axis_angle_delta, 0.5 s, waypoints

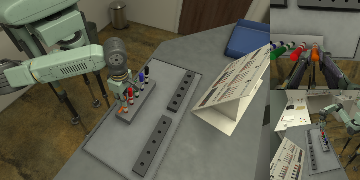R 603 -22 142, 0 0 -100, 26 -97 0, 19. Base. Camera 934 -261 707, -46 42 -78, 73 69 -5

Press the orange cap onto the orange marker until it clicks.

position: 0.0 0.0 0.1; rotation: 0.17 0.98 0.11 0.2; gripper: 3.4
base: 0.0 0.0 0.0
